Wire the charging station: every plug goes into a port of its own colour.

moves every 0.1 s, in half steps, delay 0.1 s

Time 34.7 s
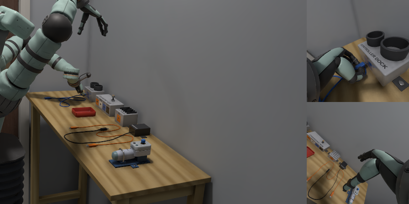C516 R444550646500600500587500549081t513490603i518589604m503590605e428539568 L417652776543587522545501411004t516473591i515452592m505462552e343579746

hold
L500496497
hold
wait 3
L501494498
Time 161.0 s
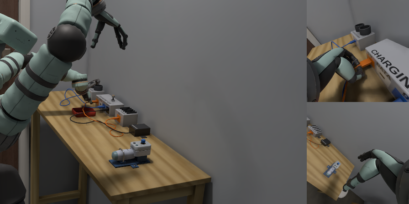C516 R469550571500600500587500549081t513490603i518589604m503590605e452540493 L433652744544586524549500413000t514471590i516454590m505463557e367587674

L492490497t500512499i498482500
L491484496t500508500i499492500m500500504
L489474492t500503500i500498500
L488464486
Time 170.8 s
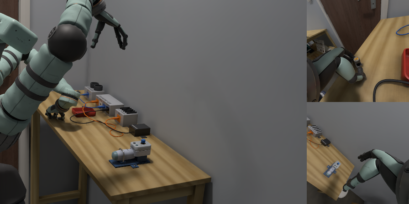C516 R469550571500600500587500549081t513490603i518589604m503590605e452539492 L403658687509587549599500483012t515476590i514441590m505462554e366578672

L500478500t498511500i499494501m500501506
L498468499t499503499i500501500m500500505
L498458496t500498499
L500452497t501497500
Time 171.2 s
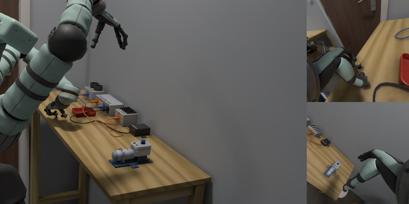C516 R469550571500600500587500549081t513490603i518589604m503590605e452539492 L403654687509587549599500483027t513488591i513433591m505464561e364576671

L498458499
L498464499t500499500i500501500
L498450499
L498432499
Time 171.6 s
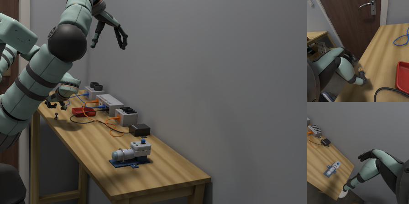C516 R469550571500600500587500549081t513490603i518589604m503590605e452539492 L403644687509587549598500483023t514485590i513436591m505463562e361571670

L500432497
L498442496
L498460499
L500478500
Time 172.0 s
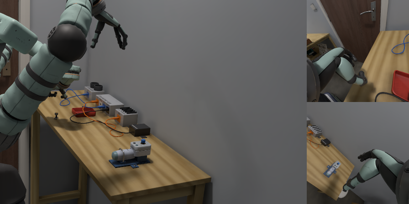C516 R469550571500600500587500549081t513490603i518589604m503590605e452539492 L403631687509587549598499483022t513485590i513436591m505463562e357565667

hold
hold
hold
hold
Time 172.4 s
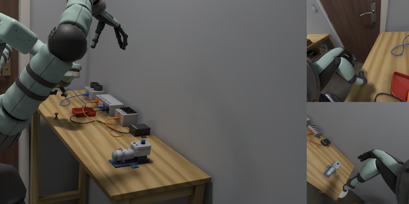C516 R469550571500600500587500549081t513490603i518589604m503590605e452539493 L403629688509587549599500483022t513485590i513436591m505463562e356564666

hold
hold
hold
hold
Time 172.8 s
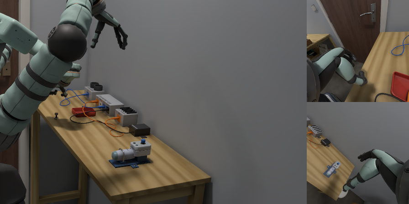C516 R469550571500600500587500549081t513490603i518589604m503590605e452539492 L403629687509587549599500483022t513485590i513436591m505463562e356564666

hold
hold
hold
hold
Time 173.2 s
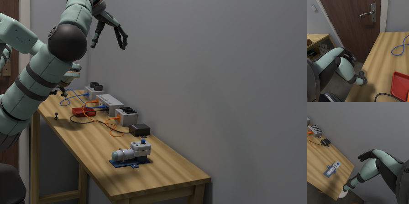C516 R469550571500600500587500549081t513490603i518589604m503590605e452539492 L403629687509587549599500483022t513485590i513436591m505463562e356564666

done
